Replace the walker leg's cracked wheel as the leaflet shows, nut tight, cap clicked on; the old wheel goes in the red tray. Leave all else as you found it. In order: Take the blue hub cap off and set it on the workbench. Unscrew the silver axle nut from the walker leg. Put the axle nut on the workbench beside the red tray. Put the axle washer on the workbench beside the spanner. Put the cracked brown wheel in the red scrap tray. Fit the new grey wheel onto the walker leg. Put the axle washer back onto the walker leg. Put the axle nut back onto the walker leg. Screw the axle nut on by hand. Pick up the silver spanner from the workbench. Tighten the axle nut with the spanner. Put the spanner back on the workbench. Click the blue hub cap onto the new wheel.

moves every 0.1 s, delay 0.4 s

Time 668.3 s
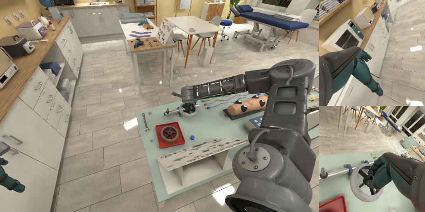C547 R541650395500600500557500582020t514527624i524560625m506563625r490543556e599559339 L396593276499600500586500449096t515512623i521394624m504394625r487393622e412580179 E440547

R460502516501502500500
R465503514
R477505509500501500500
R490507505
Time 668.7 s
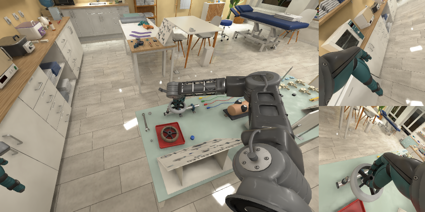C547 R523650402500600500559500581020t514527624i524560625m506563625r490543556e588575346 L396593276499600500586500449096t515512623i521394624m504394625r487393622e412580179 E440547

R497505502
R499502500
hold
R501499500501500500500
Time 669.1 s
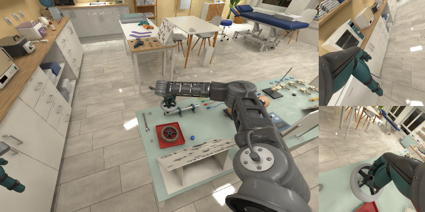C547 R513652406500600499561500579020t514527624i524560625m506563625r490543556e579584348 L396593276499600500586500449096t515512623i521394624m504394625r487393622e413580179 E440547

hold
hold
R500500501
R499500502
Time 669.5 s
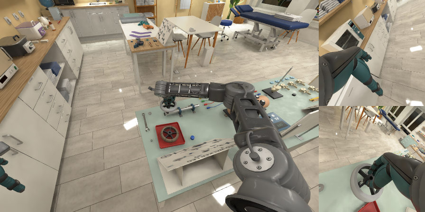C547 R513653406500600500561500579020t514527624i524560625m506563625r490543556e578585348 L396593276499600500586500449096t515512623i521394624m504394625r487393622e412580179 E440547

R499501502
R499502502
R500504501
R500505500
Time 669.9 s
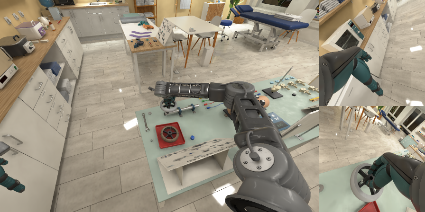C547 R513653407500600500561500579020t514527624i524560625m506563625r490543556e578585348 L396593276499600500586500449096t515512623i521394624m504394625r487393622e412580179 E440547

R500506500
R500506500
R500506500t504520494
R500505499
